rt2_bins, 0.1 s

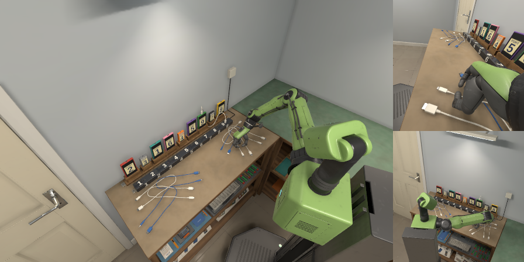R 370 -420 23, -22 30 -93, 78 63 2, 5, tips 17 32 106, 18 62 108, 6 43 74, -10 40 66. Base. Camera 247 448 1041, 31 -62 -72, -91 -42 -3

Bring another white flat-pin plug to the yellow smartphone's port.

0 126 131 124 126 127 128 241 128 128 128 128 128 128 128 128 128 128 128 128 128 128 128
